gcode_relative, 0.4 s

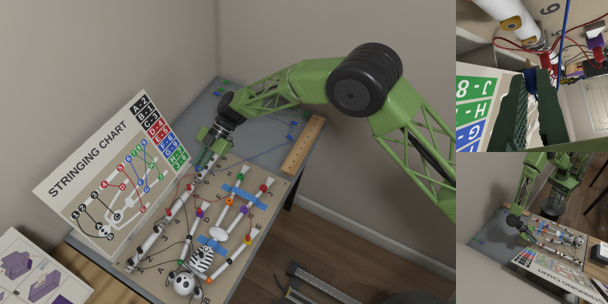R 949 397 73, -15 80 -59, -98 -18 0, 12. Base. Camera 400 695 979, 47 -38 -80, -62 -78 0

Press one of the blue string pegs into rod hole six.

G91 G1 X-4.0 Y-2.2 Z-6.0 A-0.2 B0.2 C0.0 S0.1
